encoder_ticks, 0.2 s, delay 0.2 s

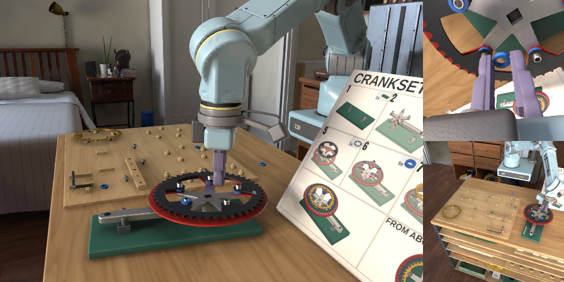R joints -44 62 -23 60 2 73 30, 619 370 936, 1 -2 -100, -48 -88 1, 16. Torso joints 582. Base. Camera 822 866 1156, -34 -89 -29, -93 35 1
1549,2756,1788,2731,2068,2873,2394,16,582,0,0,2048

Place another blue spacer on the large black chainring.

1540,2790,1790,2677,2068,2896,2422,9,582,0,0,2048
